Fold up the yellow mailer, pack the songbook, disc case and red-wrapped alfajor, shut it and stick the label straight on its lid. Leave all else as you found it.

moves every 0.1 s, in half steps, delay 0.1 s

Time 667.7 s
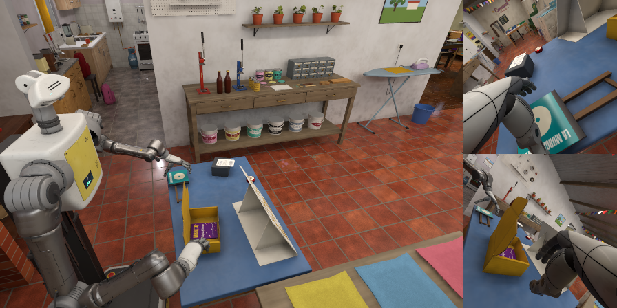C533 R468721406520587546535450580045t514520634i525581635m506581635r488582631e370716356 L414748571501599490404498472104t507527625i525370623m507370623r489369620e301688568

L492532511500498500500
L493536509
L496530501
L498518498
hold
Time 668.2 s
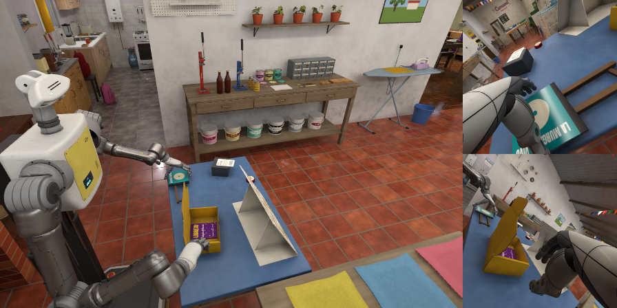C533 R468721406520587546535450580044t514520634i525581635m506581635r488582631e370716357 L413755573501599490404498471104t507526626i525370623m507370623r489369620e302690566

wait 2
Lt500497500i500502502m500503502r500504503
L498498500t501496501i500504504m500505504r500505504
Lt501496501r500505504
Lt501495502i500506504m500504504r500506504
Li500507504m500505503r500506504
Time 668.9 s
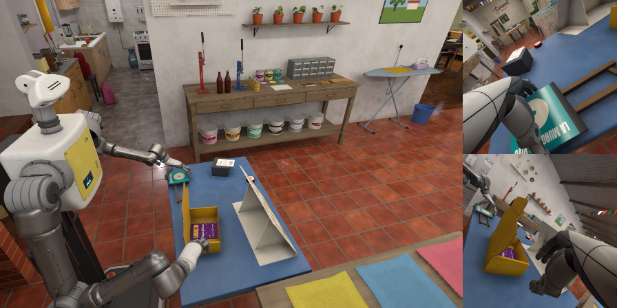C533 R468721406520587546535450580044t514520634i525581635m506581635r488582631e370716357 L413755573501599490404498471104t507522627i525374627m507374627r489374624e302690566

Li500506504m500505504r500506503
Li500505503m500506503r500506503
Lt500503498i500500499m500505503r500501500
Li500499499m500506503
Lt500498501i500503502m500501500
